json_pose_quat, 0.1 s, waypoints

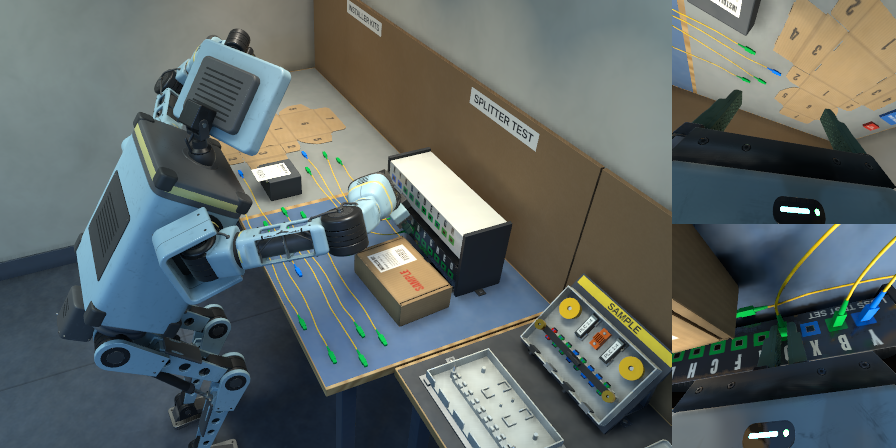R 683 -158 61, 50 1 -86, -1 100 1, 11. L 445 423 275, 37 11 -92, -29 96 0, 110. Base. Camera -71 -1368 1149, 32 73 -61, 92 -40 0
{"right": {"position": [0.683, -0.158, 0.061], "rotation": [0.261, -0.002, 0.965, 0.005], "gripper": 0.011}, "left": {"position": [0.445, 0.423, 0.275], "rotation": [0.195, -0.143, 0.970, 0.027], "gripper": 0.110}, "base": [0.000, 0.000, 0.000]}

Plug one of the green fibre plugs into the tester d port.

{"right": {"position": [0.681, -0.159, 0.061], "rotation": [0.259, 0.003, 0.966, 0.003], "gripper": 0.021}, "left": {"position": [0.445, 0.423, 0.276], "rotation": [0.191, -0.141, 0.971, 0.027]}}
